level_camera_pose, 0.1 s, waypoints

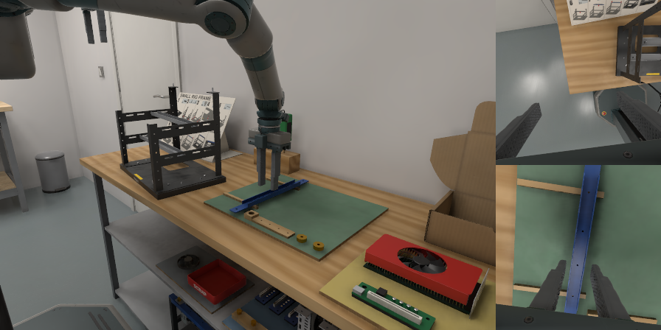R 60 358 904, -1 100 -1, 70 0 -72, 42. L -632 -88 1422, 0 100 0, 70 0 -71, 128. Base. Camera 1219, 0 31 95, 100 0 0
R515589476499600499570500428042 L342478606500600500570500429128 B500500500

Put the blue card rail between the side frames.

R519594481500600500569500428042 L342478605500600500570500429128
